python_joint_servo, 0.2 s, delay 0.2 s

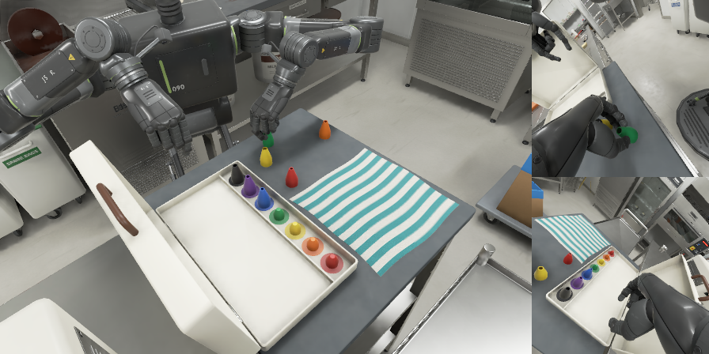R joints 108 39 -65 111 82 -91 46, 470 -96 1081, 0 0 -100, 90 43 0, 21, tips 15 22 124, 15 72 125, 6 43 74, -10 40 66, -21 39 59. L joints 89 63 -68 133 99 -67 -3, 346 136 943, -1 0 -100, -30 95 1, 15, tips 15 -31 124, 24 -61 125, 6 -60 125, -10 -40 64, -21 -40 58. Torso joints 209. Base. Camera 1027 -93 1508, -67 21 -72, 37 92 -8
right.servo_j([1.879, 0.677, -1.138, 1.930, 1.423, -1.592, 0.802])
right.gripper.move(0.021)
right.move_thumb(0.015, 0.022, 0.124)
right.move_index(0.015, 0.072, 0.125)
right.move_middle(0.006, 0.043, 0.074)
right.move_ring(-0.010, 0.040, 0.066)
right.move_little(-0.021, 0.039, 0.059)
left.servo_j([1.557, 1.107, -1.188, 2.322, 1.737, -1.162, -0.044])
left.gripper.move(0.015)
left.move_thumb(0.015, -0.031, 0.124)
left.move_index(0.024, -0.061, 0.125)
left.move_middle(0.006, -0.060, 0.125)
left.move_ring(-0.010, -0.040, 0.064)
left.move_little(-0.021, -0.040, 0.058)
torso.move(0.209)
base.move(0.000, 0.000, 0.000)

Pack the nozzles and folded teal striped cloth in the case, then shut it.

right.servo_j([1.881, 0.677, -1.137, 1.929, 1.424, -1.594, 0.802])
right.move_thumb(0.014, 0.022, 0.124)
right.move_index(0.015, 0.073, 0.126)
right.move_ring(-0.010, 0.040, 0.065)
right.move_little(-0.021, 0.039, 0.060)
left.servo_j([1.622, 1.094, -1.175, 2.303, 1.796, -1.198, -0.032])
left.gripper.move(0.000)
left.move_thumb(0.016, -0.040, 0.122)
left.move_index(0.024, -0.057, 0.124)
left.move_middle(0.006, -0.054, 0.123)
left.move_ring(-0.010, -0.040, 0.061)
left.move_little(-0.021, -0.039, 0.054)
